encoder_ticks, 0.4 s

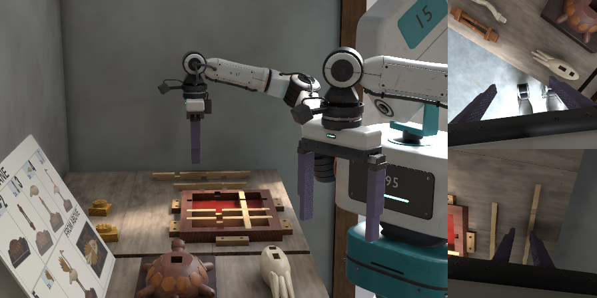R joints 60 134 -53 88 -69 105 3, 103 -659 850, 1 2 -100, -63 -77 -2, 36. L joints 141 20 -112 80 -44 97 -126, 429 98 936, 0 0 -100, 0 -100 0, 128. Torso joints 91. Base. Camera 1332 816 1342, -65 -72 -24, -74 67 -1
2735,3568,1447,3049,1265,3242,2083,36,3649,2276,775,2963,1549,3156,616,128,91,0,0,2048

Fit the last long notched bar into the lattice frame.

2745,3557,1418,3016,1233,3228,2039,36,3648,2276,775,2966,1549,3154,616,128,92,0,0,2048
